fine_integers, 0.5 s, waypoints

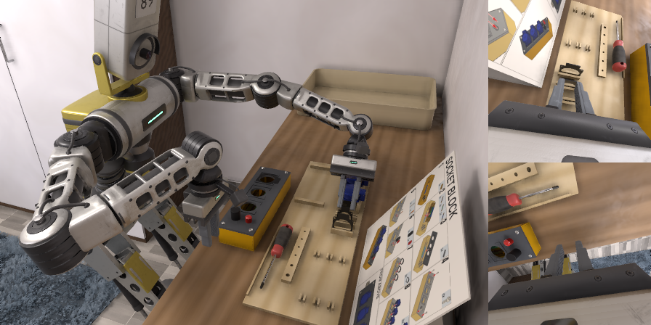R 365 -242 131, 0 0 -100, -7 -100 0, 24. L 619 34 71, -2 -68 -73, -100 3 0, 21. Base. Camera 675 -836 707, -31 80 -51, 94 34 -4
36492,-24220,13146,-31395,1031,31,2379,61905,3437,7050,17514,-18070,6916,2101,0,0,0

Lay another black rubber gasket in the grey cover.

36497,-24222,13145,-31392,1030,42,2379,61918,3459,7057,17521,-18076,6909,1522,-7,4,-3
